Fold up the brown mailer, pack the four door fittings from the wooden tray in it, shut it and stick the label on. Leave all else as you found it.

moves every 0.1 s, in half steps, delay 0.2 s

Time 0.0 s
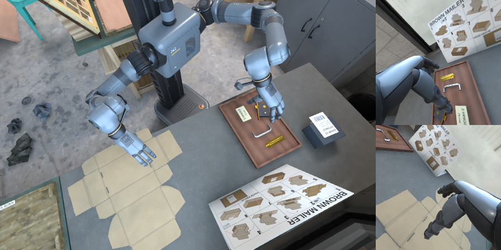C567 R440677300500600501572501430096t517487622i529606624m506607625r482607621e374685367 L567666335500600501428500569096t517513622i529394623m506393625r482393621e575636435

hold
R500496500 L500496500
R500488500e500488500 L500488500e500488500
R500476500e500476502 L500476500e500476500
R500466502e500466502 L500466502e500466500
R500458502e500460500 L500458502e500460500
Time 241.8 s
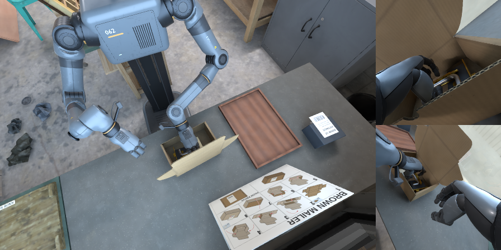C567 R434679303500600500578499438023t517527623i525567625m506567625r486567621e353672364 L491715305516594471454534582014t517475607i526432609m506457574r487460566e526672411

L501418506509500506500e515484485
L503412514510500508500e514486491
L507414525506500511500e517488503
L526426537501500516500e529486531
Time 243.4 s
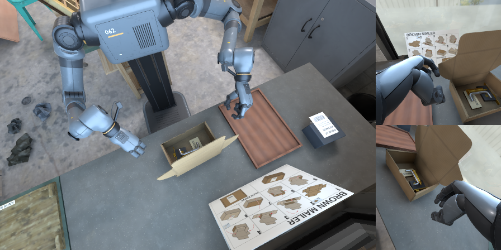C567 R434679303501600500578499438023t517527623i525567625m506567625r486567621e353672364 L537667334451580466448504585013t517474607i526433609m506457575r487460566e544648459

hold
L498498500500500502500
hold
hold
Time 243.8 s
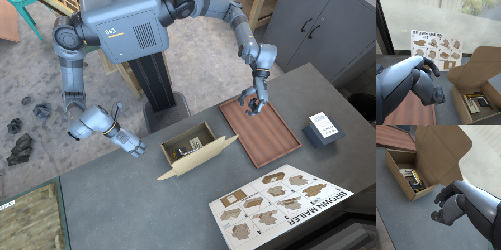C567 R435679303500600500578499438023t517527623i525567625m506567625r486567621e353672364 L547664335440571463448500586013t517474607i526433609m506457575r487460566e544646461

hold
Lt500503504i500495506m500500504r500500501
Lt500513512i501484514m500494522r500502513
Lt500524515i502470515m500471543r500490538
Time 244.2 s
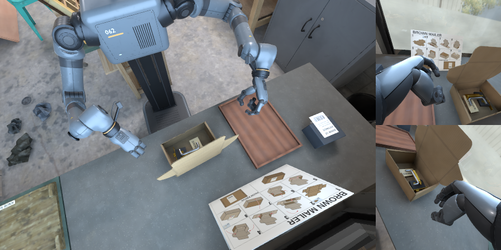C567 R434679303500600500578499438023t517527623i525567625m506567625r486567621e353672364 L547664335439571463448500585013t517474607i526433609m506457575r487460567e544647461

Lt500529512i503470509m500448544r497454553
Lt500527504i502477501m500448528r495438541
Lm500465508
Lm500482500r498475501
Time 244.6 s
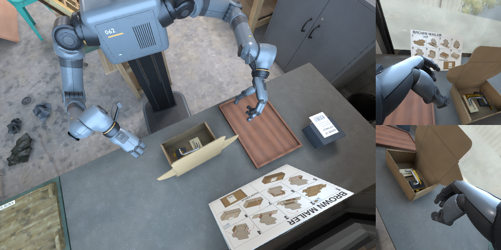C567 R434679303500600500578499438023t517527623i525567625m506567625r486567621e353672364 L547664335439571463448500585074t517501624i528400625m506422622r486438615e544647461

Lt500503499m500490499r499488498
Lm500494500r499492498
hold
hold
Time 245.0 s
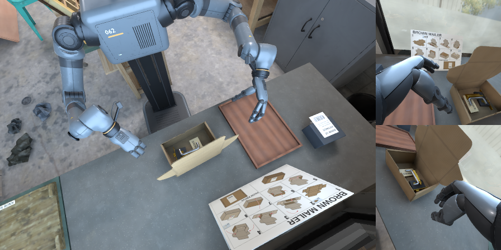C567 R434679303500600500578499438023t517527623i525567625m506567625r486567621e353672364 L547664335439571463448500585096t517512622i529394623m506394624r482397622e544647461

Lr500499500
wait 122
R504496501500498498500
R515488503497494495500e499498496
R528478506494488489500e498494490
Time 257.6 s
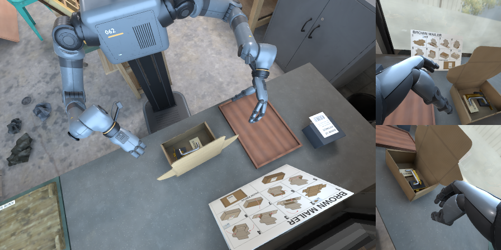C567 R434679303501600500578499438023t517527623i525567625m506567625r486567621e353672364 L547664335439571463448500585096t517513622i529394623m506393625r482393621e544647461

R541466512490480484500e497492486
R553454519489476478500e497488484 L500500500
R563440528488472472500e496486480
R571428534485468466500e495484477
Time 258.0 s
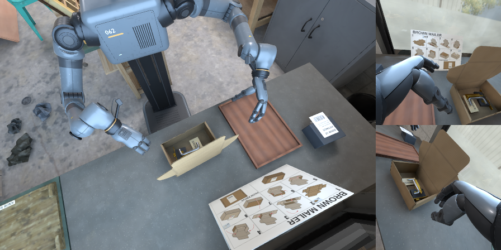C567 R442673305511599494584488447023t517527623i525567625m506567625r486567621e353671362 L547664335439571463448500585096t517513622i529394623m506393625r482393621e544647461

R574414542485466460500e495480475
R574400552486464454500e496476472
R570388559487464450500e495474468
R563376564488466445500e497470466
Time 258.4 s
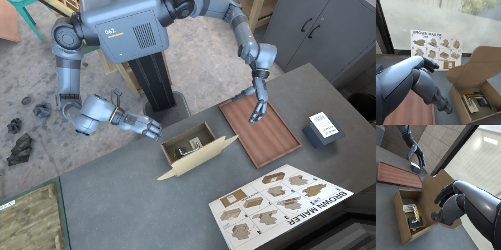C567 R459655313539592489587460472023t517527623i525567625m506567625r486567621e352666357 L547664335439571463448500585096t517513622i529394623m506393625r482393621e544647461

R555362566492470442500e498466464
R546354562495476440500e502462461
R534352554498480441500e503458458
R524354544503488444500e507454458
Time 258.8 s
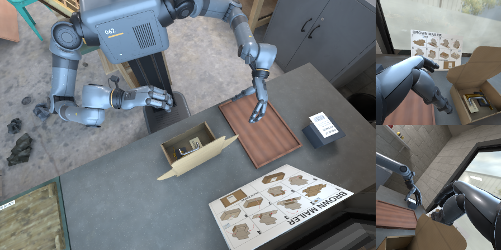C567 R474625327574567496567426495023t517527623i525567625m506567625r486567621e351659349 L547664335439571463448500585096t517513622i529394623m506393625r482393621e544647461

R518358529509496447500e510450459
R515370511512502452500e514448460
R513388493516512462500
R515410474521522473500e517444464
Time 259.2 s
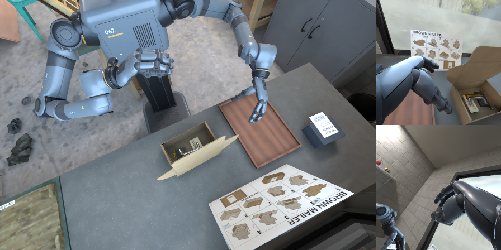C567 R479592335594533502533406496023t517527623i525567625m506567625r486567621e352648339 L547664335439571463448500585096t517513622i529394623m506393625r482393621e544647461

R516434460523528483500e511436467
R519464445524534497500e515436472
R520486439524538507500e509436476
R517512433522542518500e508434480
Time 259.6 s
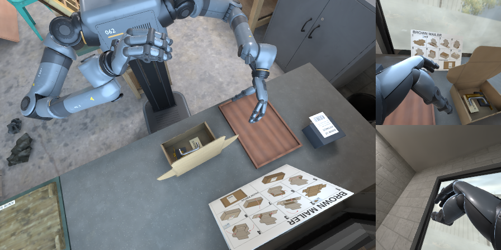C567 R483574327598517489514404477023t517527623i525567625m506567625r486567621e355634331 L547664335439571463448500585096t517513622i529394623m506393625r482393621e544647461

R508532431519544524500e509438486
R499548435519546533500e506438489
R490558441518544537500
R481562447515540540500
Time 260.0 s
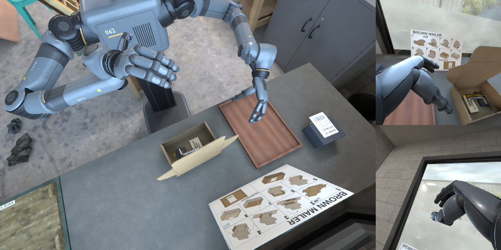C567 R485579312587535464518412457023t517527623i525567625m506567625r486567621e357620326 L547664335439571463448500585096t517513622i529394623m506393625r482393621e544647461

R472562455511536543500
R466558464511532541500e500452500
R464550473510528539500e500456500
R463542479507524533500e500464502
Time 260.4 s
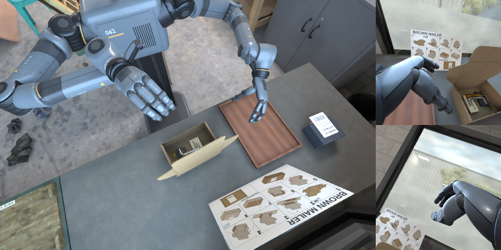C567 R479594300559562448528424441023t517527623i525567625m506567625r486567621e358609325 L547664335439571463448500585096t517513622i529394623m506393625r482393621e544647461

R466534485506520527500
R473524489505514522500
R482516494503508516500
R489510496502504510500
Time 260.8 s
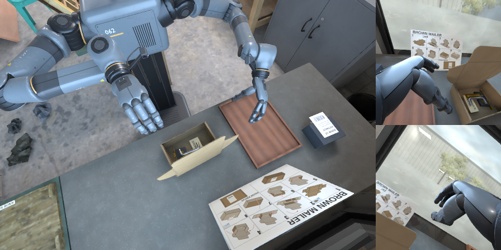C567 R471603296534576445534435431023t517527623i525567625m506567625r486567621e357602326 L547664335439571463448500585096t517513622i529394623m506393625r482393621e544647461

hold
hold
hold
hold
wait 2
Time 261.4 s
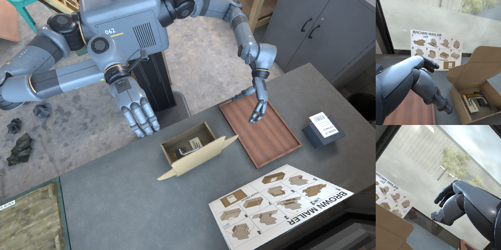C567 R468605296527579445536439430023t517527623i525567625m506567625r486567621e357600326 L547664335439571463448500585096t517513622i529394623m506393625r482393621e544647461

R532526495513502505500i500499500m500499500r500499500
R561552491525502513500e573498478
R575562486528500517500e582498481
R575562486528500515500e581508485
R569564489525500513500e573512489
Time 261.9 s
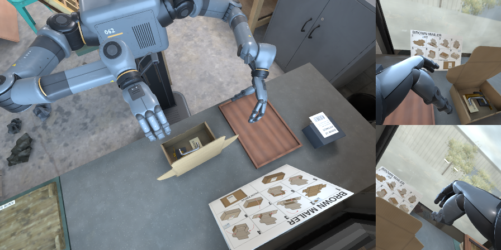C567 R477613294522587455538450422023t517527623i525566625m506567625r486567621e365600323 L547664335440571463448500585096t517513622i529394623m506393625r482393621e544647461

R563564491521500510500e568512494
R561566491513500505500
R558564492
R536542496
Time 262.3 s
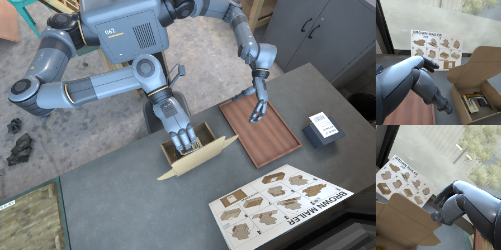C567 R492627293514595472542469415023t517527623i525566625m506566625r486566621e382602321 L547664335440571463448500585096t517513622i529394623m506393625r482393621e544647461

R512514499
hold
hold
hold
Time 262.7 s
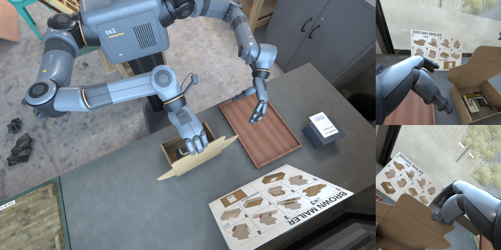C567 R499635292513595473542470415023t517527623i525566625m506566625r486566621e390606321 L547664335439571463448500585096t517513622i529394623m506393625r482393621e544647461

hold
hold
R500500498
hold
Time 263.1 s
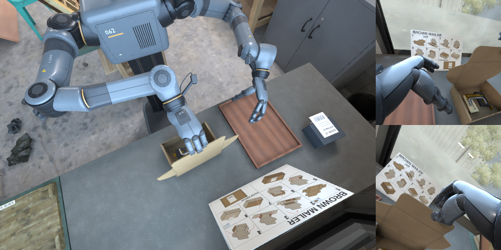C567 R498634292513595473542470415023t517527623i525566625m506566625r486566621e390606321 L547664335439571463448500585096t517513622i529394623m506393625r482393621e544647461

hold
hold
hold
hold
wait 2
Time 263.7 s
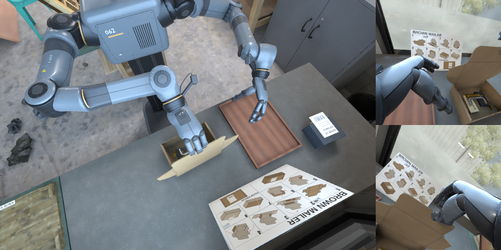C567 R498635291513595473542470415023t517527623i525566625m506566625r486566621e390606321 L547664335439571463448500585096t517513622i529394623m506393625r482393621e544647461

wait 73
Re502522500 Le500500500
R502498502e509554502
R502498500498500498500e516578507
R500498500e519584512
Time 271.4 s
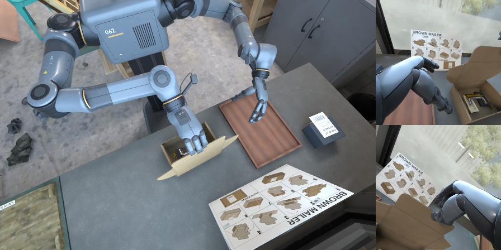C567 R498634292513595473542470415023t517527623i525566625m506566625r486566621e390608321 L547664335439571463448500585096t517513622i529394623m506393625r482393621e544647461

R500498500e525582519
R500498500e530580524
Re531572528
Re521546520
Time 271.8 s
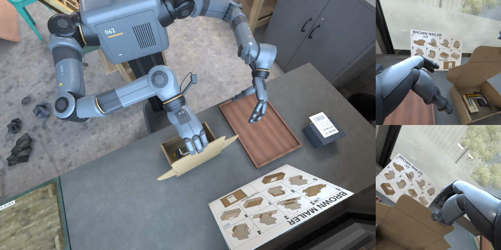C567 R498634292514595472542469415023t517527623i525566625m506566625r486566621e395626324 L547664335439571463448500585096t517513622i529394623m506393625r482393621e544646461

hold
hold
R498498500
hold
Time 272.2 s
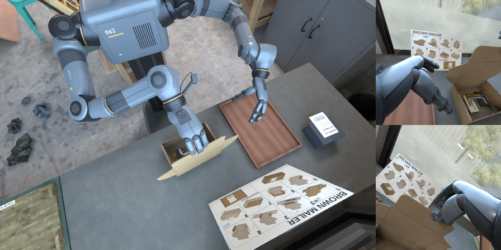C567 R498635292514595473542469415023t517527623i525566625m506566625r486566621e399636328 L547664335439571463448500585096t517513622i529394623m506393625r482393621e544647461

hold
hold
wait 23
R496516499
R493534497
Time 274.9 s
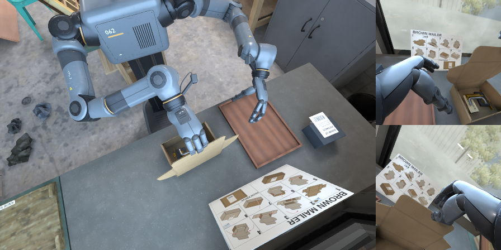C567 R498634292514595472542469415023t517527623i525566625m506566625r486566621e399636327 L547664335439571463448500585096t517513622i529394623m506393625r482393621e544647461

R495540497
R498538498
R500536498
R503532497
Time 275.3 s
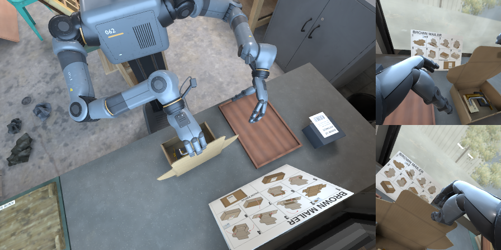C567 R497640291514595472542469415023t517527623i525566625m506566625r486566621e397639328 L547664335439571463448500585096t517513622i529394623m506393625r482393621e544647461

R502520498
hold
hold
hold
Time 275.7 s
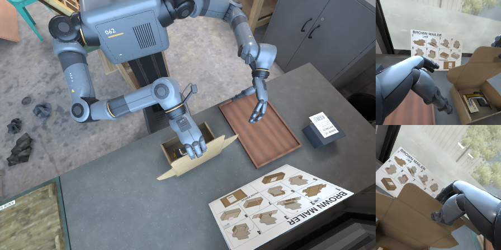C567 R498647291513595472542469415023t517527623i525566625m506566625r486566621e396642329 L547664335439571463448500585096t517513622i529394623m506393625r482393621e544647461

R500500500
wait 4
Ri500499500m500499500
Rt500504500i500495500m500495500r500496500
hold
Ri500495500m500494500r500496500
Rt500504500i499494500m500494500r500495500
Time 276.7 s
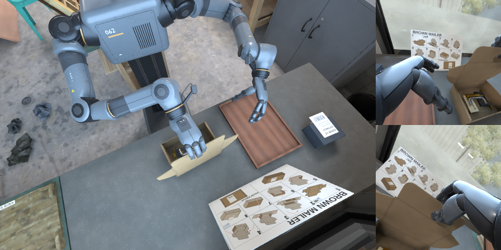C567 R498647290514595472542469415019t517529623i525564625m506564625r486565621e396642329 L547664335439571463448500585096t517513622i529394623m506393625r482393621e544647461

Rm500494500
Rt499504501i499494500m500494500r500495500
Rt499504500i499494499m500494499r500495500
Rt500505500i499494500m500495500r500495500
